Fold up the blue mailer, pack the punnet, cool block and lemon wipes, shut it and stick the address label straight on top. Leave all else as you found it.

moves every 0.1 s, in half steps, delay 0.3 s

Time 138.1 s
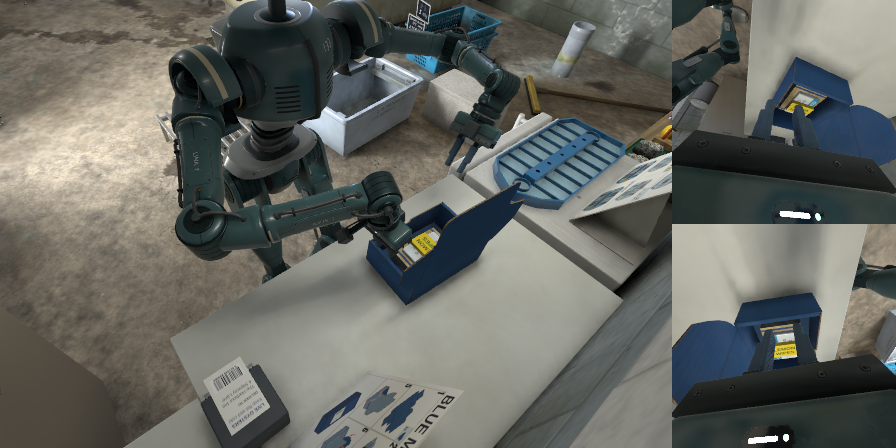C550 R535667372521596519436499577027e450625348 L583658433465587465571500429026e590623526

R419474454514492486500
R425476457512494485500
R453484472507496491500
hold
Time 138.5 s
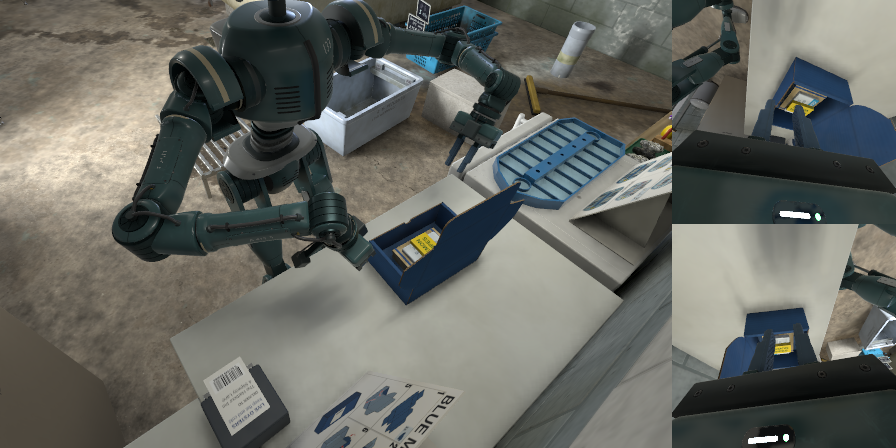C550 R517661362530591529431499573027e427624347 L583658433465587465571500429026e590623526

hold
hold
hold
hold
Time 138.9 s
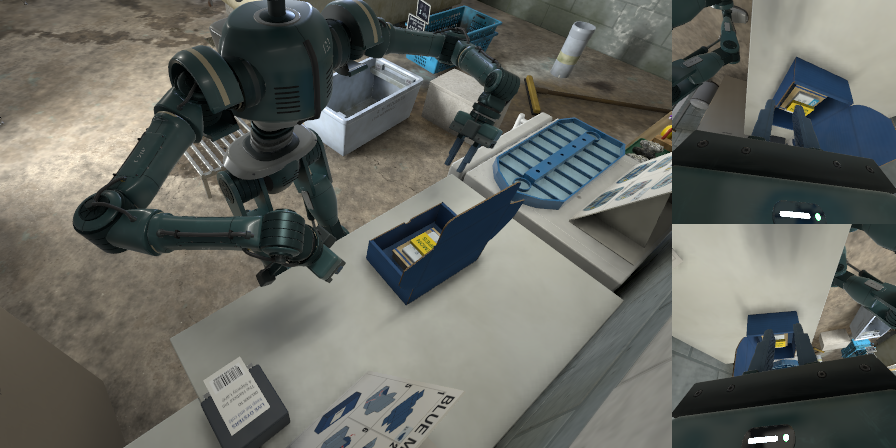C550 R507657356536587535429501570027e415622349 L582658433465587465571500429026e590623526

R500496500e498490500 L500496500e500494500
R500482500e498478500 L500482500e500480500
R500466500e498466500 L500466500e500466500
R500460500e500462500 L500460500e500460500
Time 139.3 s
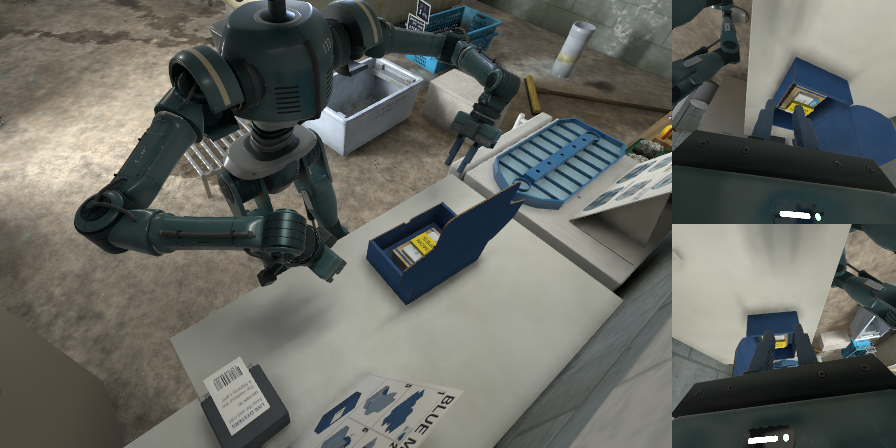C550 R507658356535587535429500570027e415622349 L582658433465587465571500429026e590623526

R500466500e500464500 L500466500e500464500
R500480500e500476500 L500480500e500476500
Le500492498
hold
